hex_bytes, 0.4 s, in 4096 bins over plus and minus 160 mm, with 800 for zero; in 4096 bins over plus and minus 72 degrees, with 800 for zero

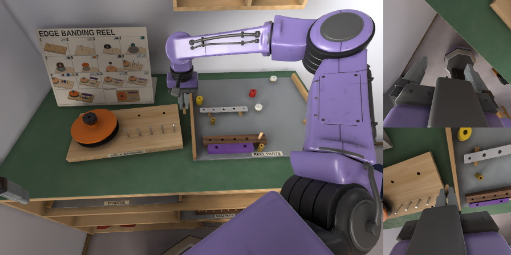R -27 466 467, 1 100 -1, 100 -1 4, 9. L -433 430 104, 0 100 0, 85 0 52, 94. Base. Head -31 52. Camera 1381, 0 79 61, 100 0 0

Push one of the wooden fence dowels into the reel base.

8E338F825800800800FFF800800800800800800000800800800800800
